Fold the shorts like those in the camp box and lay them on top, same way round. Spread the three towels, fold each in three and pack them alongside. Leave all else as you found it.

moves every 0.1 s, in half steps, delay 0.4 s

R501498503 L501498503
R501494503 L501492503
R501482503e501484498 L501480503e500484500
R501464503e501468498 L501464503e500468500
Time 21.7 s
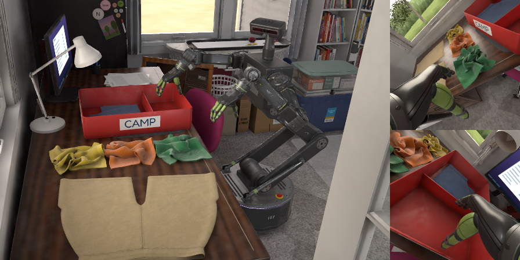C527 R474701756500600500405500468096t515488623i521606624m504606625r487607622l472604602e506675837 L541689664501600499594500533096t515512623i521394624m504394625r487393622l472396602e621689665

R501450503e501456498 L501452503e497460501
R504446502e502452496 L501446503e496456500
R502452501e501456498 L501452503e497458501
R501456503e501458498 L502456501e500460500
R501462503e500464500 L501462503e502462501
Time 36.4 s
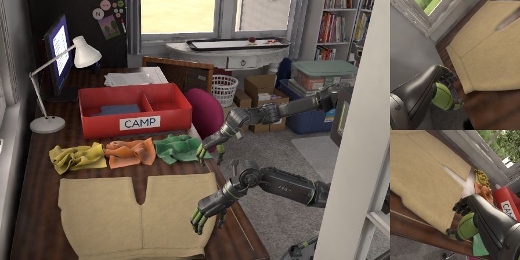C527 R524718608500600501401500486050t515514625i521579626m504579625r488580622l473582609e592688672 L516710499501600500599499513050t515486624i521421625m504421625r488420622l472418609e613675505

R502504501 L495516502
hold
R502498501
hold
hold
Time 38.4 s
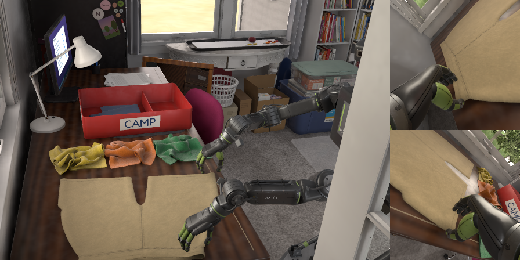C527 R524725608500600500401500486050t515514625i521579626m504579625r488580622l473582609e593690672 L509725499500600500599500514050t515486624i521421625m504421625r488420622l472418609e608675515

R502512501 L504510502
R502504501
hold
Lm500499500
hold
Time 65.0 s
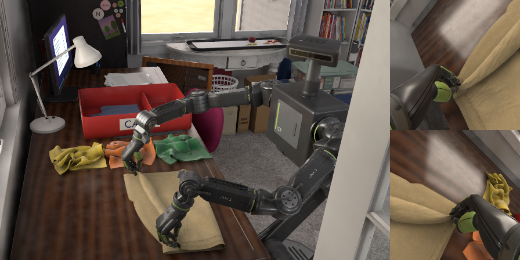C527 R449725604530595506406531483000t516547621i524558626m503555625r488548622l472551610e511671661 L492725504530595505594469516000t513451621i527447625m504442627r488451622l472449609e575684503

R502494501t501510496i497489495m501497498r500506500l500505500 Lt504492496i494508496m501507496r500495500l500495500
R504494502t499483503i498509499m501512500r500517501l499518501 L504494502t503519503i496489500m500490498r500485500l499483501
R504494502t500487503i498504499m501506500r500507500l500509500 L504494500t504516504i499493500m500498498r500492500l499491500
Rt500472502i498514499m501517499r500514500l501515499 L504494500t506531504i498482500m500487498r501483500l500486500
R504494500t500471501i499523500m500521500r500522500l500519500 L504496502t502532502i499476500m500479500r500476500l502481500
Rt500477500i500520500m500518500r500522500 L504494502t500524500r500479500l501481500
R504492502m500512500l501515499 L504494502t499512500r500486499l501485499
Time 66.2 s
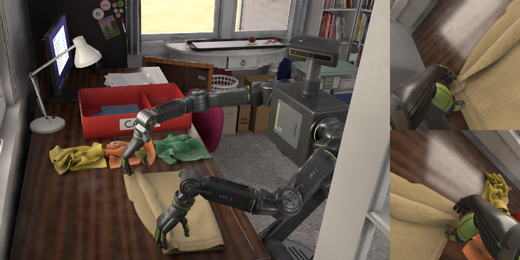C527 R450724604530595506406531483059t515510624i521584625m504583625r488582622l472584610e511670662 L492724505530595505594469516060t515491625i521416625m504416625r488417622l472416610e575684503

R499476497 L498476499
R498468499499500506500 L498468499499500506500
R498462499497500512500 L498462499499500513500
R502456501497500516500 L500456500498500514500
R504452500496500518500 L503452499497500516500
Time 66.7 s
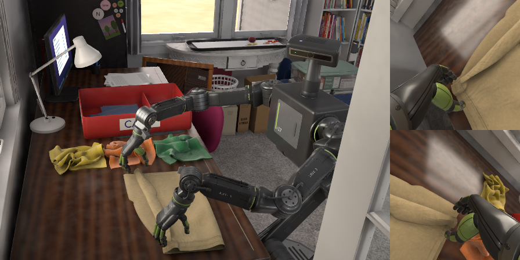C527 R449720604530595506406531483060t515509624i521584625m504584625r487585621l472587610e510669662 L492720504530595505594469516060t515491625i521416625m504416625r488415621l472413609e574682503

R509446504497500521500e501480531 L508446502497500521500
R515442505497500521500 L515444505496500522500
R521440507495500520500 L521440507497500521500
R525442507496500518500 L525442507498500519500
R524450509498500514500 L525450507498500514500e524490478
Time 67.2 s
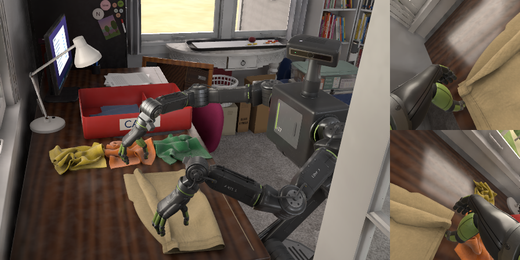C527 R448708604516599503403516482060t515509624i521584625m504584625r487585621l472587610e510665668 L491708504516599503597483517060t515491625i521416625m504416625r488415621l472413609e578681499

R523462508498500510500 L523462506498500510500e519492482
R515478505 L515478505
hold
hold
hold
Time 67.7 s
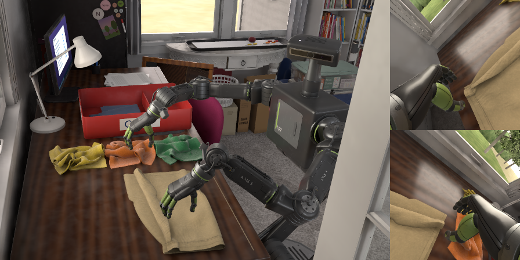C527 R453695605501600500402501482060t515509624i521584625m504584625r487585621l472587610e512661676 L496695506501600500599499517060t515491625i521416625m504415625r488415621l472413609e584681493

hold
hold
L502496501
hold
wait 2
R509504495500500504500t500489500i500511500m500512500r500511500l500509497 L497504516500498504500t500512500i500488500m500488500r500488500l500490497
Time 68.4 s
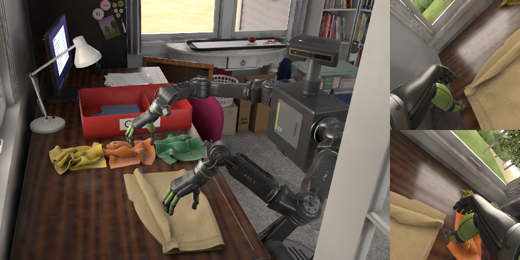C527 R454694606500600500402500482060t515509624i521584625m504584625r487585621l472587610e512661678 L497694506500600500599500517060t515491625i521416625m504415625r488415621l472413609e586681492

R513510491498498508500t500480499i500518500m500521500r500518500l500516494 L489510533498496508500t500521498i500479499m500479500r500479500l500483493
R517518486498496514500t500481499m500520500 L483518551496496514500m500480500
R521524483496494518500t500488498l500509495 L478524562496494518500
R525532479494492522500t500496499i500505499r500506500l500504498 L474532574494494522500r500496500l500497499
R525538474493492525500 L473540578493492525500
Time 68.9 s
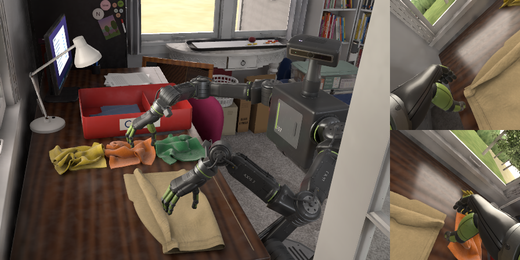C527 R455695604497600499402497482080t515500625i521595626m504595626r487595622l472595607e512662678 L495695509497600499598503519081t515501625i521404626m504405626r488404622l472405606e585682493

R523544473492492527500e509534509 L473544571494490528500r500499500
R523546475494492528500e510536507 L478546561494490528500
R519548478493492525500e510538502 L483548547494492526500
R515550478494492523500e511540501 L486550535494494523500
R509552480494492522500e512540499 L488552525494494522500
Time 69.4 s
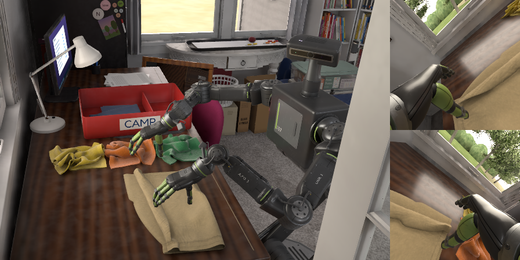C527 R460703599479598494405478477096t515488623i521604625m504606625r487607622l472604603e514668681 L488703526479598494595522524096t515512623i521395624m504394625r488393622l472396602e583690500

R507550481494494517500 L492550516495494520500
R501542489495496511500 L492542507497496512500
R496532494497498505500 L491530500497498505500
R491520496 L491518496
R491514496 L491512496
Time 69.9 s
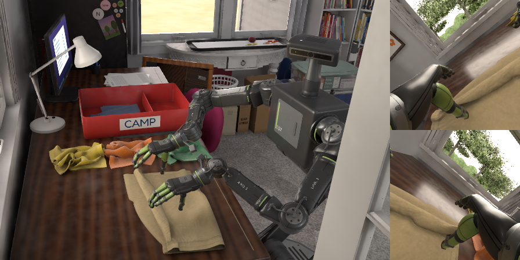C527 R462718592458590486415455471096t515488623i521604625m504606625r487607622l472604602e517680682 L482718536458589486585545528096t515512623i521395624m504393625r488393621l472396602e586705510

R493506497 L493506497
R494500499 L495500497
R496498498 L499498497
hold
hold
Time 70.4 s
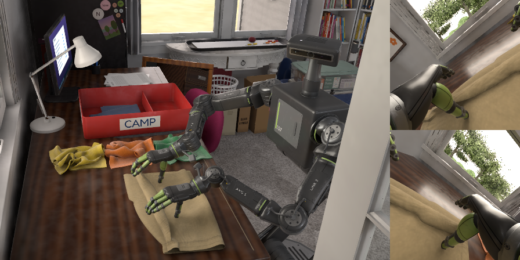C527 R460724591456588485416453471096t515488623i521604625m504606625r487607622l472604602e518683680 L480724536456588485584547529096t515512623i521395624m504393625r488393621l472396602e587707512

R502496501
hold
hold
hold
R500498500 L503498499
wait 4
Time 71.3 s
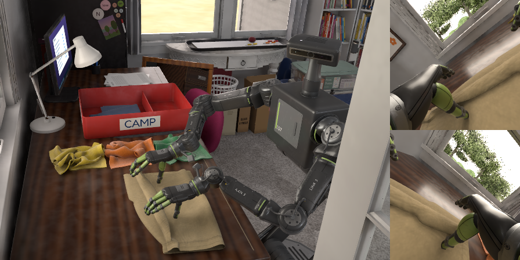C527 R459724591456588485416453471096t515488623i521604625m504606625r487607622l472604602e518683680 L479724536456588485584547529096t515512623i521395624m504393625r488393621l472396602e586707512

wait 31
R497496497 L497498497
R491496496 L491498496
R485496493 L485498495
R482498492 L481498493
R477498492 L479496493
R477498492e492492485 L479496493
R477496492 L480498491
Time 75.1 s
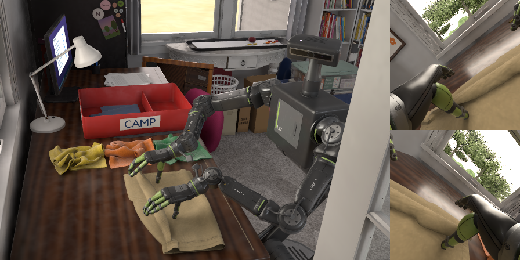C527 R457724590456588485416453471096t515488623i521604625m504606625r487607622l472604602e518683679 L477724535456588485584547529096t515512623i521395624m504393625r488393621l472396602e585707512

R479496493 L480498491e484488501
R479498493 L479496493
R477498492 L481498493
R478496490 L479496493
R477496492 L479498493
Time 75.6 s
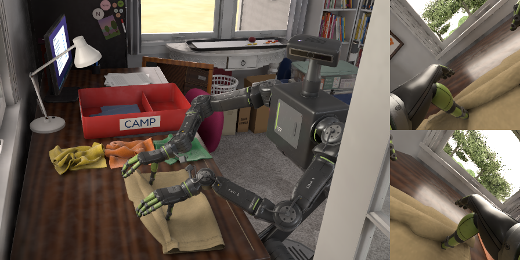C527 R451724588456588485416453471096t515488623i521604625m504606625r487607622l472604602e516682675 L471724533456588485584547529096t515512623i521395624m504393625r488393621l472396602e581704514

R477496492 L479498493
R479496493 L481496493
R485498493 L485496493
R488498497 L489498495
hold
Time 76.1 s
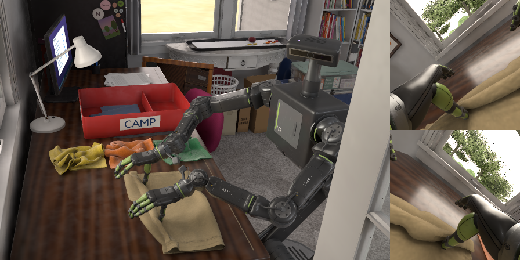C527 R444724585456588485416453471096t515488623i521604625m504606625r487607622l472604602e515682670 L465724531456588485584547529096t515512623i521395624m504393625r488393621l472396602e577702516

hold
R503498499
hold
hold
hold
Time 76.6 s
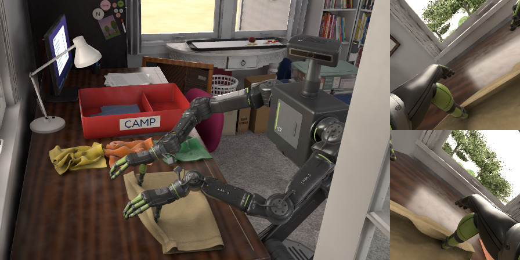C527 R441724584456588485416453471096t515488623i521604625m504606625r487607622l472604602e514682668 L462724530456588485584547529096t515512623i521395624m504393625r488393621l472396602e575701517

R503500499
hold
hold
hold
Rt501501500
hold
Rt501502500
hold
Rt500503500
Rt500503501
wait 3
